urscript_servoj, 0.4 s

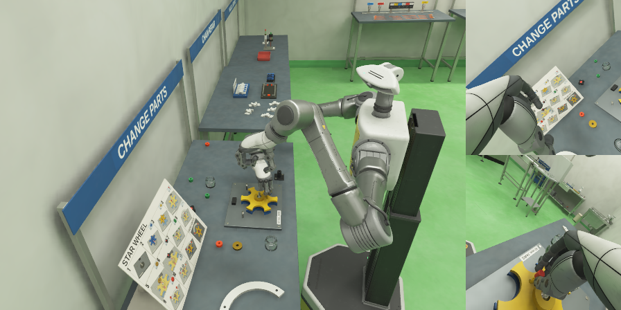R joints 71 21 -64 101 98 -65 -36, 470 163 88, -6 5 -100, -53 84 8, 4, tips 17 40 133, 26 63 135, 7 57 134, -11 47 60. L joints -1 97 53 117 102 -101 33, 417 508 473, 0 0 -100, -100 0 0, 33, tips 14 -17 124, 16 -84 126, 6 -47 80, -11 -44 71. Torso joints 733. Base. Camera 185 1274 1070, 30 -77 -56, -94 -34 -5
servoj([1.2360, 0.3618, -1.1230, 1.7698, 1.7121, -1.1377, -0.6242]) # right
rq_move(246) # right
set_thumb([0.017, 0.040, 0.133]) # right
set_index([0.026, 0.063, 0.135]) # right
set_middle([0.007, 0.057, 0.134]) # right
set_ring([-0.011, 0.047, 0.060]) # right
servoj([-0.0112, 1.6859, 0.9278, 2.0485, 1.7794, -1.7628, 0.5779]) # left
rq_move(174) # left
set_thumb([0.014, -0.017, 0.124]) # left
set_index([0.016, -0.084, 0.126]) # left
set_middle([0.006, -0.047, 0.080]) # left
set_ring([-0.011, -0.044, 0.071]) # left
set_torso([0.733])
set_base([0.000, 0.000, 0.0000])

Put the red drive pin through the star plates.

servoj([1.2281, 0.3609, -1.1192, 1.7632, 1.7198, -1.1364, -0.6353]) # right
rq_move(255) # right
set_thumb([0.016, 0.048, 0.131]) # right
set_index([0.024, 0.055, 0.133]) # right
set_middle([0.007, 0.056, 0.134]) # right
rq_move(175) # left
set_thumb([0.014, -0.016, 0.124]) # left
set_ring([-0.011, -0.043, 0.071]) # left
set_base([0.000, 0.000, -0.0002])
